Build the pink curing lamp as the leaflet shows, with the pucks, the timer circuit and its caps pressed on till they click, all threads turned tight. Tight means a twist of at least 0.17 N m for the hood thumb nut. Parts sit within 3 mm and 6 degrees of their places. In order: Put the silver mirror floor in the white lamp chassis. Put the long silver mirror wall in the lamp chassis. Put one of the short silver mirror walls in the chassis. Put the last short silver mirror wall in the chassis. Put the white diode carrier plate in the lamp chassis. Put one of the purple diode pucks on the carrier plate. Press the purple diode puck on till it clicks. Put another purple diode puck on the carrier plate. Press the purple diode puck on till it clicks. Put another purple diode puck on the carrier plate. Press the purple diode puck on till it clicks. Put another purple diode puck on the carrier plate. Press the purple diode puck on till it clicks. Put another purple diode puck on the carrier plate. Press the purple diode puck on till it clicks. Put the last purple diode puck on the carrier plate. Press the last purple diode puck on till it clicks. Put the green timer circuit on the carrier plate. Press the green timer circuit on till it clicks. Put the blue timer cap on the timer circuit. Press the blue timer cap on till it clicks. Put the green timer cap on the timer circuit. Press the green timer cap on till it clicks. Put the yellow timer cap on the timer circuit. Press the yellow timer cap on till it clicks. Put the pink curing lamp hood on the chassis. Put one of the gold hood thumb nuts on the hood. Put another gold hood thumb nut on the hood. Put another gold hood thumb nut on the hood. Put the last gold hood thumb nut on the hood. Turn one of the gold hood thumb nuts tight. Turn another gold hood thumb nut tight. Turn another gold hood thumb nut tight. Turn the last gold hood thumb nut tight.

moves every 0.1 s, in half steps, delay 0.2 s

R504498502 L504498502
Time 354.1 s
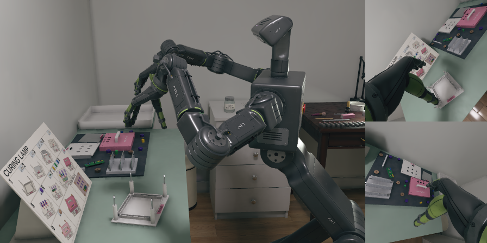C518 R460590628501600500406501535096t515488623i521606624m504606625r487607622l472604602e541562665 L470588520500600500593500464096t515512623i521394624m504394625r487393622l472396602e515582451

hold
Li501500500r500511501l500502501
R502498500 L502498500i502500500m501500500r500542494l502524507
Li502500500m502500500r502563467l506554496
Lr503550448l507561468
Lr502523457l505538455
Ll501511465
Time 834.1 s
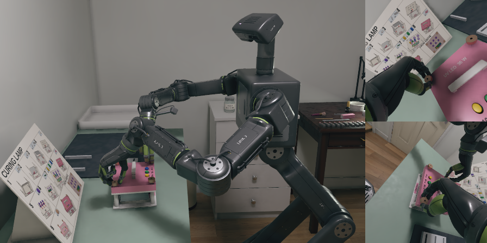C518 R467637557501600501493501400015t515532624i524562625m506563624r490543556l478542551e496592650 L441636514500600501600500492015t517468623i524438625m506437624r490457556l478459551e520605459

R500496502500516500500 L502496502498516500500
R500496502500532500500 L502496502498532500500
R500498502500536500500 L502496502500536500500
R502498502500534500500t505524491i498487495m499488495 L502496502502534500500e505488490
R502496502500522500500 L502496502502522500500t498476491m500511495
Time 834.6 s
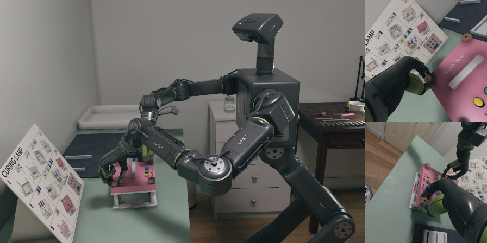C518 R467637557501600501478501402015t515531624i524561625m506562624r490543556l478542551e496591652 L441636514500600500597500477015t517468623i524438625m505437624r490457556l478459551e521604457

hold
hold
hold
hold
R502496502500516500500 L504496502498516500500
R502496502500532500500 L504496502498532500500
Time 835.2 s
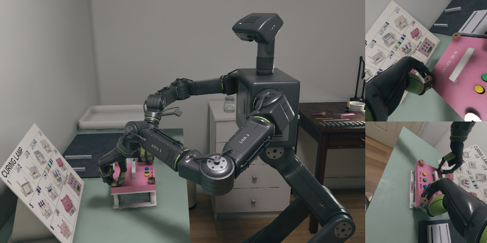C518 R467637557501600501466501406015t515531624i525561625m505562624r490543556l478542551e496591652 L441636514500600501594501465015t517468624i524438625m505437624r490457556l478459551e522603456

R502496502498536500500 L502496502500538500500t497476490
R502496502498534500500e498496498 L502496502500534500500
R502496502500522500500 L502496504500522500500
hold
hold
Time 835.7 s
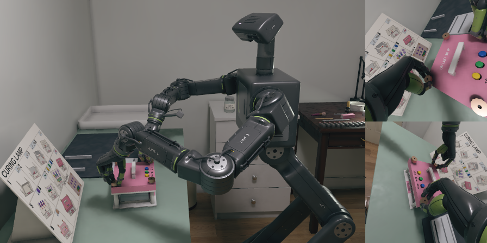C518 R467637557501600500442501418015t515531624i525561625m505562624r490543556l478542551e496590652 L441636514500600501581500442015t516468624i524438625m505437624r490457556l478459551e521602456

R502496502500516500500 L504496502500516500500
R502496502500532500500 L504496502500532500500
R502496502500538500500 L504496502500536500500
R502496502500534500500 L504496504500534500500
R502496502500522502500 L504496504500522500500
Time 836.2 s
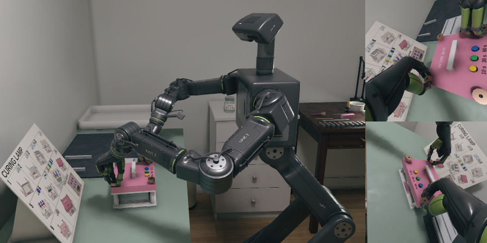C518 R467637557501600501429501429015t515531624i525561625m505562624r490543556l478542551e496591650 L441636514500600501570500429015t516468624i524438625m505437624r490457556l478459551e520602457

hold
Rt507524491i496487495m500488494
hold
R500496502500502500500 L502496502500504500500
R502496502500516500500 L502496502500516500500
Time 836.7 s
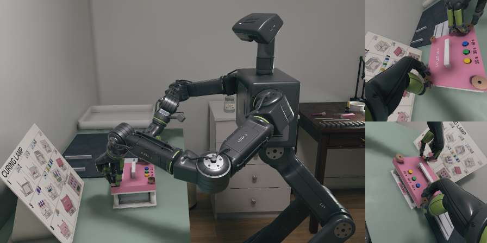C518 R467637557500600501421501439015t514531624i524561625m505562624r490543556l478542551e495592649 L441636514500600501561501421015t516468624i523438625m505437624r490457556l478459551e519602458

R502496502500530500500 L504496502500530500500
R502496502498536500500 L504496502500536500500
R502496502498534500500e492496475 L504496502500536500500
R502496502500522500500 L504496502500522502500t496477490
Rt508525490
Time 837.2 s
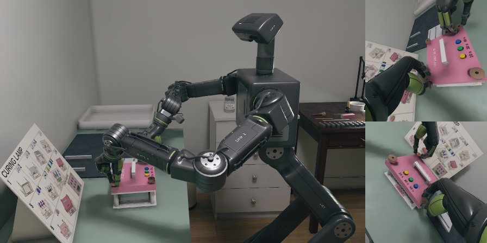C518 R467637557500600500410500457016t514531624i523561625m506562624r490543556l478542551e494592645 L441636514500600501542501409015t516468624i523438625m505437624r490457556l478459551e516601461

L502496502498502500500
hold
hold
R502496502500516500500 L502496502500516500500
R502496502500532500500 L504496502500532500500
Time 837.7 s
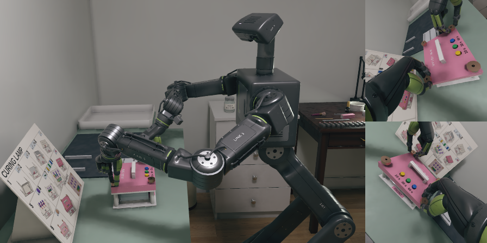C518 R467637557500600500407501463016t514531624i523561625m506562624r490543556l478542551e494592644 L441636514500600501536501407015t516468623i524438625m505437624r490457556l478459551e515601462

R502496502500538500500t509525490m500489495 L504496502500538500500
R502496502500536500500 L504496502500536500500
R502496502500522500500 L504496502500522500500t495477491i498509497m501513494
hold
Rt511526490 L504496504
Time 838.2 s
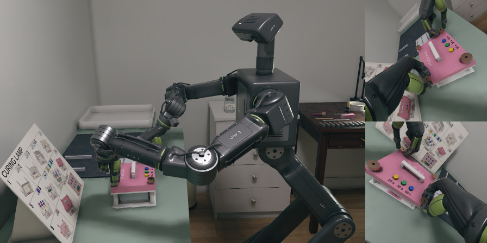C518 R467637558500600500401500489016t513530624i523561625m507561624r490543556l478542551e492593637 L441636514500600501511501401014t517467623i524440624m505436624r490457556l478459551e511600467

hold
R502496502500504500500 L504496502498504500500
R502496502500518500500 L504496502498518500500t494477490
R502496502500530500500 L504496502500530500500
R502498500500536500500 L504496502500536500500
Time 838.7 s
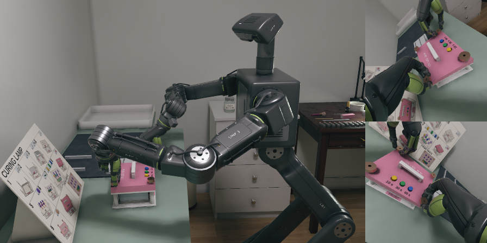C518 R467637558501600501400501492016t514530624i523561625m507561624r490543556l478542551e492594636 L441636514500600501507501400014t516467623i523440624m505436624r490457556l478459551e509599468

R502498500500536500500e493490465 L504496502500536500500
R502496502500524500500 L504496502500524500500
Lt496485494i500504499m500515494
L502498500t506497500i500501500m499506499
Lt507496500i500502500m499506499
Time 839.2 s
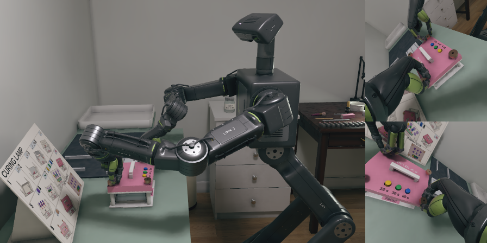C518 R467637557500600501402500518015t516530624i523562625m507560623r490543556l478542551e491593629 L441636514500600502481502402000t510451617i522447622m506442622r490457556l478459551e505597474

Rm499492497 Lt504513506i501492503m500496502r500503510l501502508
Rt505516495i499491497m499495498 Lt502525506i502482503m500486502
Rt501503500i500498500m500499500 Lm500484502
Rt500498500i500502500m501502500 Lm500489501
Rt500496500i499504500m501505500 L502498502i500497500m500498500l500500501
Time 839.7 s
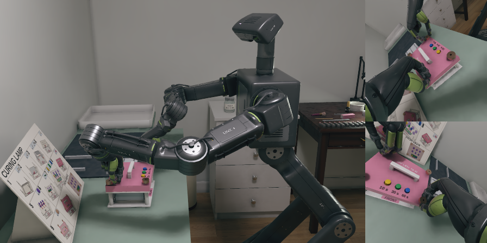C518 R467637558500600501402500518016t517530624i523563625m506559623r490543556l478542551e491593629 L441636514500600501481501402019t515468624i524436625m506434625r490460565l479461558e505597474

Rt500494499i499507499m500508500r500499501l500499501 Lm500502500
Rt499494500i500507500m500508501r500499502l500500503
Rt499497500i501503500r500498506l500499503
Rm500503502r500499504l501498506
R502494502r500497504 L502492502
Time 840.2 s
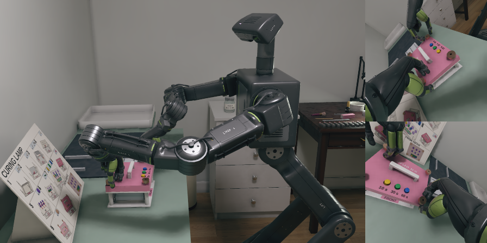C518 R467637558501600501402500518031t516523624i523571625m507568624r490542558l478541553e491593629 L441636514500600501481501402033t515477624i524430625m506429625r490460566l479461560e505597474

R502484502r500498503l500500503e496480500 L504482502
R504472500m500501500r500499503l500500502e494468501 L504472502
R504466500e494462499 L502466502
R502466502e496468502 L502466502
R502470502r500501501e498474504 L504468502
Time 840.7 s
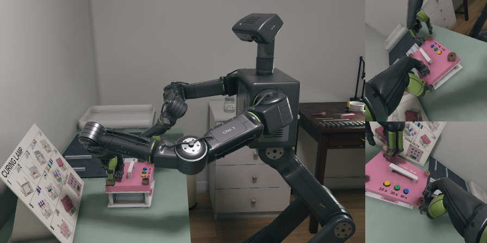C518 R467633558500600501402500518032t516523624i524570625m507570625r490539564l478540559e490587629 L441632514500600501481501402033t515477624i524430625m506429625r490460566l479461560e504595474

R502476502r500501501e498476502 L502472502
R502484502r500501501 L502484502
hold
Rr500500501
hold
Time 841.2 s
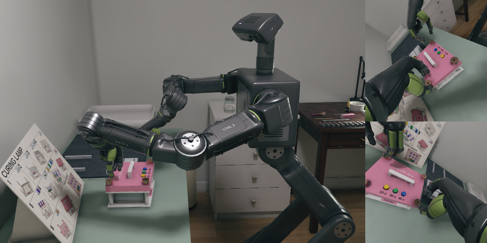C518 R467627558501600501402500518033t516523624i524570625m507571625r490540565l478539559e490582629 L441626514500600501481501402033t515477624i524430625m506429625r490460566l479461560e504593474

R502498502500496500500 L502498502500496500500
R502498502500486500500 L502498502500488500500
R502498502498476500500 L504498502498478500500e514502479
R502500502498468500500 L504498502500468500500
R502500502500460502500 L502498502500458500500
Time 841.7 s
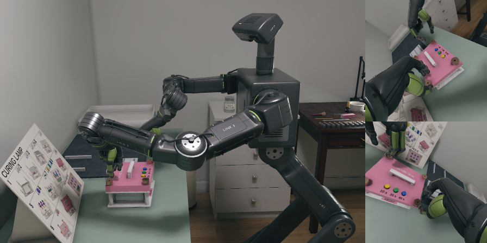C518 R467627558501600501401501511033t516523624i524570625m507571625r490540566l478539559e490582632 L441626514500600501488501401033t515477624i524430625m506429625r490460566l479461560e506593471

R502500502500452502500 L502500500500450500500
R502498502500442500500 L502500500500444500500
R502498502500434500500 L502498502500436500500
R502500502500428500500e515498554 L502498502500428502500
R502500502500420500500 L502500502500418502500
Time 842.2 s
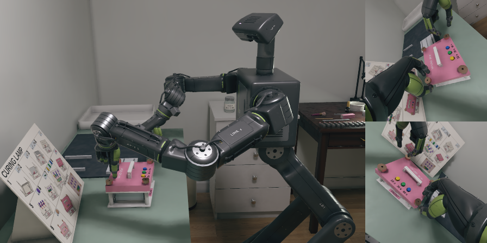C518 R467628557501600501406501466033t516523624i524570625m507571625r490540566l478539559e492582644 L441627514501600501533500406033t515477624i524430625m506429625r490460566l479461560e514597461

R502500502500416502500e514492541 L502500502500414500500
R502500504498416502500 L502500502502416500500e512516495
R500500504498420500500 L502500502502418500500
R500502502500420500500 L502502502500418500500
R502502500500416500500 L500500502500418500500
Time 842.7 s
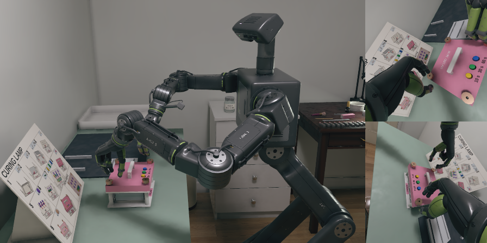C518 R467629558501600501456501410033t515523624i524570625m507571625r490540566l478539559e496581653 L441627514500600501589501455033t515477624i524430625m506429625r490460566l479461560e520600456

R504500500500416500500 L500500502500418500500
R504500500500418502500 L502500500500418500500e462498541
R504500502500422502500 L502500500500422500500
R504500502500428500500 L500498500498428500500
R504502500500436500500 L502500502498436498500
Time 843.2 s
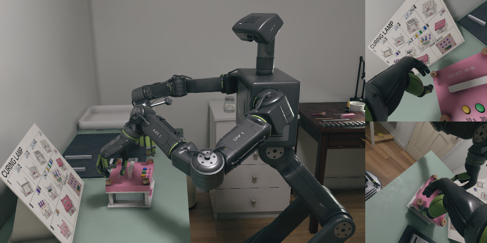C518 R467629557501600501531500405032t516523624i524570625m507571625r490540566l478539559e492587642 L441628514499600501595500530033t515477624i524430625m506429625r490460566l479461560e513601465

R504500500500446500500e489492447 L502498502500446500500e470498544
R504500502500454502500 L502498502500454500500
R502498502500462502500e492486457 L504498500498462500500
R502498500500472500500 L504498502498472500500e484490523
R502498500502480500500 L502498502500480500500e487480511
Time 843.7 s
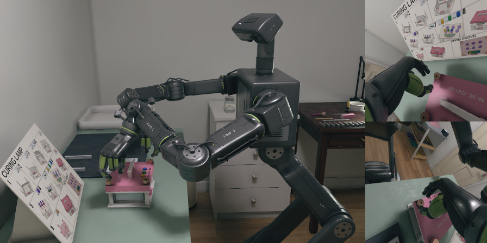C518 R468629558501600500575499434032t516523624i524570625m507571625r490540566l478539559e490585629 L441628514499600501567500574033t515477624i524430625m506429625r490460566l479461560e506602476

R502500502502488502500 L502498500500488500500e492480503
R502498502500494502500 L502498500500494500500
hold
Le496490500
R502498502500500500500
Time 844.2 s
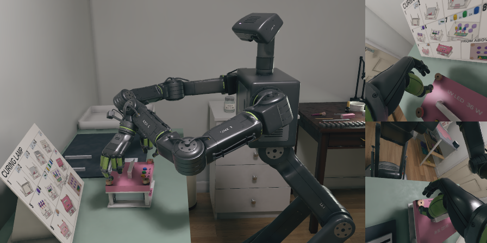C518 R468629557501600501584500445032t515523624i524570625m507571625r490540566l478539559e489584626 L441629514499600500556500583033t515477624i524430625m506429625r490460566l479461560e504598477

Le496484498
R502498500
Le498488498
hold
hold
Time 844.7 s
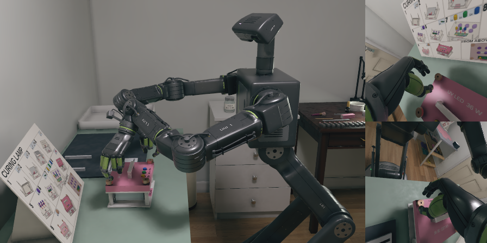C518 R468629557501600501584500445032t515523624i524570625m507571625r490540566l478539559e489585626 L441629514499600500556500583033t515477624i524430625m506429625r490460566l479461560e504595476

hold
hold
R502508500 L493502507
R500518498 L485508511
R500522496 L481512512
R500522498 L481512510
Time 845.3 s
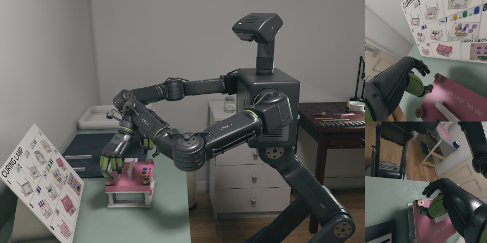C518 R467631557501600501584500445032t515523624i524570625m507571625r490540566l478539559e490586625 L440629514499600500556500583033t515477624i524430625m506429625r490460566l479461560e503595477

R502520500 L485514511500500500500
R502518502 L491516507
L498518504
R504502500t500505500i500496500m500495500 L502516502t500494500i500506500m500506500
Rt500510500i500490500 L502510500t501497500i500501500m500501500
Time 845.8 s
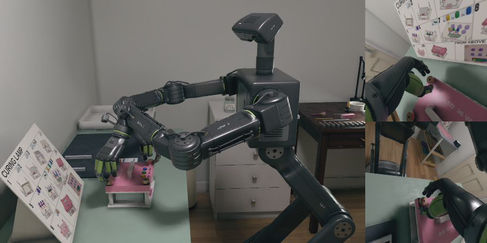C518 R467637557501600501584500445032t515523624i524570625m507571625r490540566l478539559e490589624 L435634517500600500556500583033t515477624i524430625m506429625r490460566l479461560e502596481

Rm500495500 L502502500t501488497i499505499m500505498r500500498l500500499
Rt499503500i500496500m500495500 Lt500496500i500505500m500505500r500500501l501500500
Rt499500500i500501500m500497500 Lt500500501i500504500m500504500r500500501
Rt501510497i499496499m499496498r500500499 Lt500504501i500503501m500503501l500500501
Rt502521493i499491497m499492496r500500497l501500497 Lt500495498i500502499m500502499
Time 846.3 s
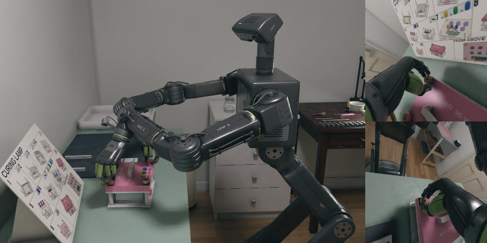C518 R467637557501600501584500445019t515529625i524562625m507564626r490540566l478539559e490589624 L435636517500600500556500583020t515471624i524436625m506435625r490460566l479461559e502597481

Rt502517495i499492498m500494497 Lt501483495i499507498m500507497r500500497l500500498
Rt502517495r500500497 Lt502474491i498511496m500511495
Rt502518494i498492497m500494497r500500497l501500498 Lt503474491i498511496m499512495r500500497l501500497
R504496500500502500500r500500497l500500498 Lt502474491i498512496m499513495r500500497l501499497
R502496500500516500500t502521493i498490497m499492497r500500497l500500498 Lt502475490r500500497
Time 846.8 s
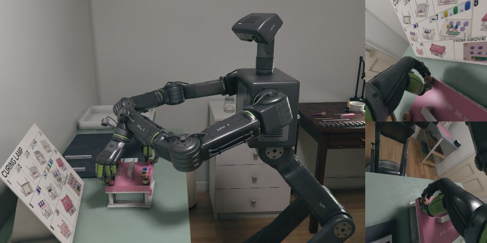C518 R467637557501600501584500445016t515531624i524561625m506563624r490540563l479539556e490589624 L435636517500600500556500583016t516469624i523439625m506437625r490460564l479461558e502597481

R502496500500532500500t502523491i498489496m500491496r500500497l500500498 Li498513496r500500497l500500498
R502496502500550500500t503520493i498490497m500492497l500501498e505500553 Lm500513494r500500497l500500498
R500496500498564500500t505522492i498489496m500491496r500501498l500501498
R500496500498558500500t507525490i498487495m499489495 Lt501475490r500499497l500499498
R500496500498542500500t509525490r499501499l500501499
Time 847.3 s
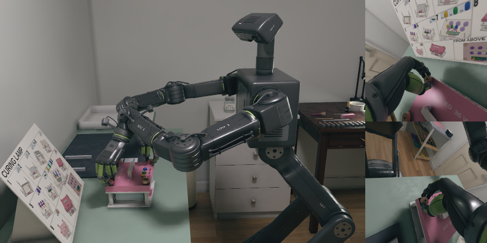C518 R467637557501600501564500423015t511532623i524561625m506564625r491540558l479540553e491589635 L435636517500600500556500583015t516468624i523439625m506437625r490460559l479460554e502597481

R500496500500522500500i497487495r499501499l500501499
R500496500500508502500t511524491m500488495 Lr499499499l500499498
hold
Rt513524491i497487495r500501499
R502496500500504500500 Lt501476490i498512495r500499499
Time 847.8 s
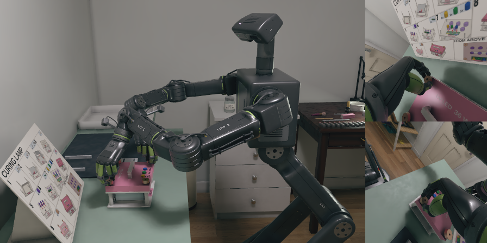C518 R467637556501600500542500409014t509533623i524561625m507563624r490541557l478541551e492590640 L435636517500600500556500583015t516468624i523439625m506437625r490458557l478459551e502597481

R502496500500516500500
R502496502500530500500t514525490i497486495r500501499
R502496502500536500500
R502496502500536500500e506484527
R504496502500522500500t515525490i496485494m499490496
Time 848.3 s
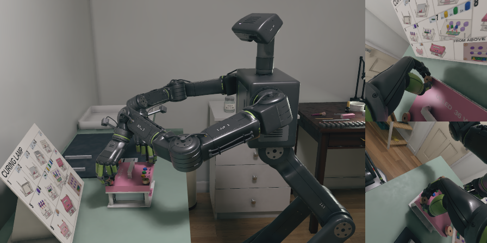C518 R467637556501600500529500404014t510532623i525562625m507562624r490542556l478541551e493589644 L435636517500600500556500583015t516469624i523439625m506438625r490458556l478458551e502597481

hold
hold
R500496500t507524490
R500496500500504502500 Lt500475491r500499500
R500496500500518502500
R500496500500532500500
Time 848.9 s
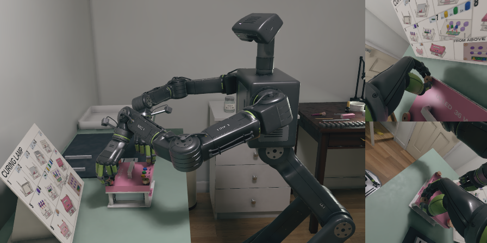C518 R467637557502600500516500401015t518532624i524562625m506563624r490543556l478541551e494587646 L435636517500600500556500583015t516468624i523439625m506438625r490457556l478458551e502597481

R500496500500538500500
R500496500500536500500
R498496500500522500500
hold
hold
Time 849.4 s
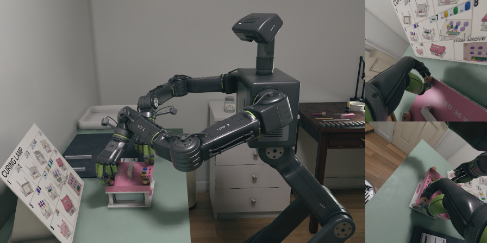C518 R467638557502600501490501401015t516532624i524561625m506563625r490543556l478541551e495585650 L435636517500600500556500583015t516468624i523439625m506438625r490457556l478458551e502597481

R498496500500518502500
R498496500500534502500
R498494500500538502500
R498494500498536500500
R498496500498524500500
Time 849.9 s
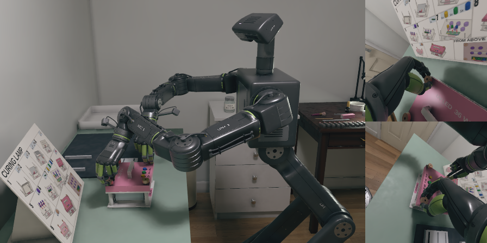C518 R467638557501600501474501404015t515532624i524561625m506563625r490543556l478541551e495583651 L435636517500600500556500583015t516468624i523439625m506437625r490457556l478458551e502597481

R500496500t503525491i498487496m500486495
Rt495521492i499491497m500487495
R504498502 Lt499475490i499512496
Rt493508497i499492497m499491496
Rt493503500i499495499m499494498r500501500
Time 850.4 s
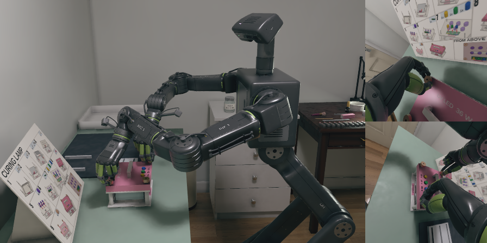C518 R467637556501600500461500408000t524547620i523556624m507559624r490543556l478541551e495583651 L435636517500600501556500583015t516469624i523439625m506438625r490457556l478458551e502597481

Rt494501500i499496499m499496498r500500501 Lt499487496i499506498m500506498
Rt493491502i500503500m500502500r500500503l500499501 Lt500500501i499500500m500501500
Rt493481503i501511501m500509501r500498508l501498505 Lt500502500i499498500m500498500
Rt493478504i501514501m500512501r500499506l501498508 Lt500503500i500495500m500496500
Rt494476504r500499503 Lt499506499i500492500m500492500r500501502l500501501
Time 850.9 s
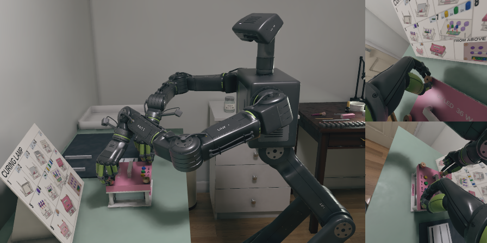C518 R467637556501600500461500408000t521544621i523558624m506559624r490542558l478541552e495583651 L435636517500600500556500583018t516471625i523438625m506438625r490457556l478458551e502597481

R502502504502500500500t496483501r500500502 Lt499506499r500500504l501502505
Rt498494500i500501500r500500502 Lt499504499r500501504l500501504
Rt500502500 Lt499501500r500503504l501502504
R504492500r500500502 L504490500r500503504l500501504
R504480500t501504500r500499501 L502480500r500501504l501501504e496484500
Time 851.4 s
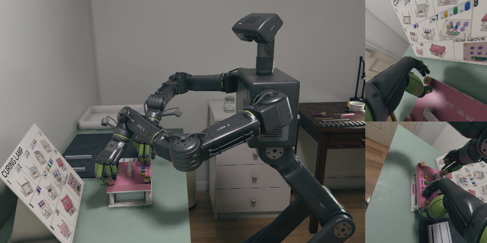C518 R467637557501600501460501408037t514519624i524571625m506571625r490541564l479539559e495583652 L435636517500600500556500583033t515478624i523430625m506430625r490458560l478460555e502597481

R502470500r500499501 L502470502t500499500r500499503
R502466500 L502466502r500500502
R502468502 L502466502r500500502l500500501
R502468502 L502468500
R502476500e498482498 L504476500
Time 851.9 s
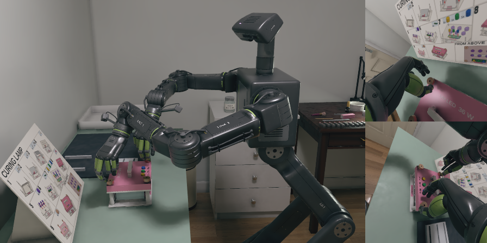C518 R467631557501600501461501408032t515523624i524570625m506571625r490540566l479539559e495579652 L435630517500600500556500583033t515477624i523430625m506429625r490460565l479461559e501593481

L504488500
R502496500
hold
hold
hold
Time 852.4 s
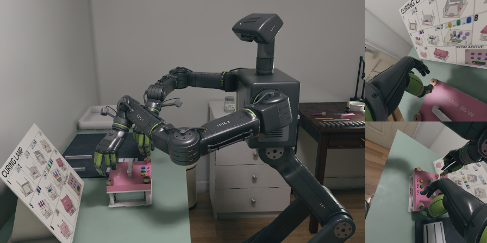C518 R467627557501600501461501408032t515523624i524570625m506571625r490540566l479539559e495577652 L435626517500600500556500583032t515477624i523430625m506429625r490460566l479461560e500592481

hold
B500499503
B500495513
B499490530
B499485546
